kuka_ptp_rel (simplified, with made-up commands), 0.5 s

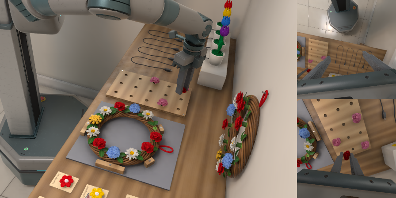R joints -54 133 38 96 -67 65 -96, 616 -389 85, 0 0 -100, 77 64 0, 27. L joints 122 16 -86 107 -57 93 -87, 441 -10 313, 0 0 -100, 0 100 0, 128. Torso joints 586. Camera 346 -1194 728, 14 75 -65, 99 -8 12

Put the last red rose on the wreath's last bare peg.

R: PTP_REL {A1 8.37, A2 -12.71, A3 -6.12, A4 3.06, A5 -4.87, A6 4.67, A7 -7.40}
R: GRIP(24.0)
L: PTP_REL {A1 -0.05, A2 0.13, A3 -0.01, A4 0.03, A5 -0.03, A6 0.00, A7 -0.09}
